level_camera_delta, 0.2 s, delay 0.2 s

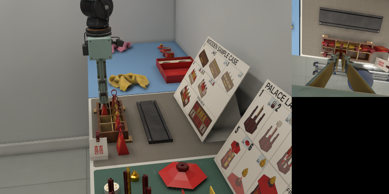R -174 544 1276, 0 100 0, 15 0 -99, 10. Camera 651, -1 40 92, 100 3 0

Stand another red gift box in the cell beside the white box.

R500500500500500500514
